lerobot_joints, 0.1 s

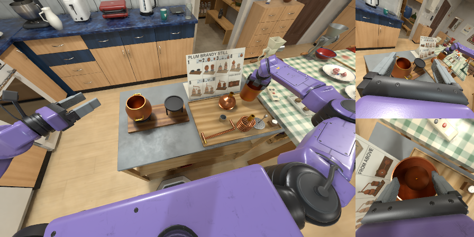R joints 94 72 75 70 52 76 34, 572 -630 919, 27 -34 -90, -78 -63 0, 85. L joints 138 111 49 139 101 33 -19, 463 228 1130, 69 -70 -19, -65 -72 24, 94. Torso joints 745. Base. Camera 118 -17 1447, 52 -12 -84, -23 -97 0
{"right_j1.pos": 94.0, "right_j2.pos": 72.1, "right_j3.pos": 75.4, "right_j4.pos": 70.0, "right_j5.pos": 52.2, "right_j6.pos": 75.6, "right_j7.pos": 33.6, "right_grip.pos": 91, "left_j1.pos": 138.0, "left_j2.pos": 110.6, "left_j3.pos": 49.2, "left_j4.pos": 138.7, "left_j5.pos": 100.9, "left_j6.pos": 32.8, "left_j7.pos": -19.3, "left_grip.pos": 100, "t1.pos": 745.0, "forward.pos": 0.0, "left.pos": 0.0, "turn_left.pos": 0.0}

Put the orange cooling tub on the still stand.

{"right_j1.pos": 101.6, "right_j2.pos": 73.5, "right_j3.pos": 75.7, "right_j4.pos": 78.0, "right_j5.pos": 48.0, "right_j6.pos": 85.2, "right_j7.pos": 29.9, "right_grip.pos": 100, "left_j1.pos": 137.9, "left_j2.pos": 110.8, "left_j3.pos": 49.3, "left_j4.pos": 138.7, "left_j5.pos": 101.0, "left_j6.pos": 32.9, "left_j7.pos": -19.4, "left_grip.pos": 100, "t1.pos": 745.1, "forward.pos": 0.0, "left.pos": 0.0, "turn_left.pos": 0.0}
